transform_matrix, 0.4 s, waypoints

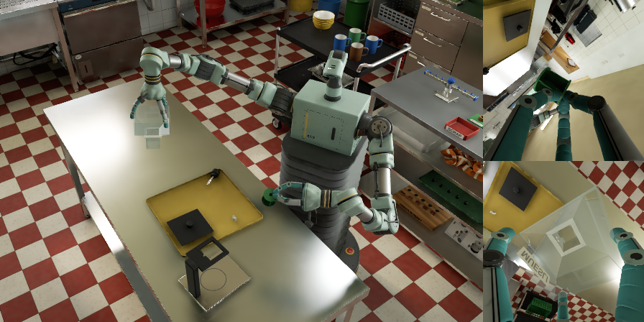R 450 -590 380, 12 -1 -99, -37 -93 -3, 142, tips 0 -86 143, 73 41 144, -77 42 143. L 555 3 321, 30 -95 -9, 93 28 23, 1, tips 0 7 146, 9 -7 146, -7 -2 146. Base. Camera 1583 426 1453, -66 -36 -66, -48 88 0
right matrix: 0.922 -0.369 0.119 0.450 -0.370 -0.929 -0.014 -0.590 0.116 -0.031 -0.993 0.380; gripper: 0.142; thumb: 0.000 -0.086 0.143; index: 0.073 0.041 0.144; middle: -0.077 0.042 0.143
left matrix: 0.190 0.933 0.305 0.555 0.153 0.279 -0.948 0.003 -0.970 0.227 -0.090 0.321; gripper: 0.001; thumb: 0.000 0.007 0.146; index: 0.009 -0.007 0.146; middle: -0.007 -0.002 0.146
base: 0.000 0.000 0.000

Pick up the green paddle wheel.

right matrix: 0.921 -0.370 0.119 0.449 -0.370 -0.929 -0.019 -0.587 0.117 -0.026 -0.993 0.382; gripper: 0.141; thumb: -0.002 -0.064 0.150; index: 0.064 0.033 0.148; middle: -0.056 0.020 0.151
left matrix: 0.190 0.934 0.304 0.555 0.151 0.278 -0.949 0.006 -0.970 0.226 -0.089 0.321; gripper: 0.000; thumb: 0.000 -0.002 0.142; index: -0.001 0.000 0.140; middle: 0.005 0.003 0.140
base: 0.021 0.045 0.173
